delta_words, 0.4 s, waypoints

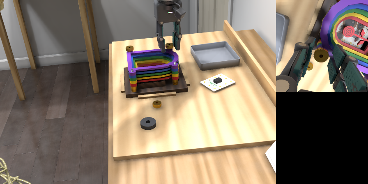R 62 519 1097, 0 100 -1, -98 -1 -19, 36. Camera 640, -4 54 84, 100 8 0

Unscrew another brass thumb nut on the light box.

R right 1 cw 29 tipright 1 close 23
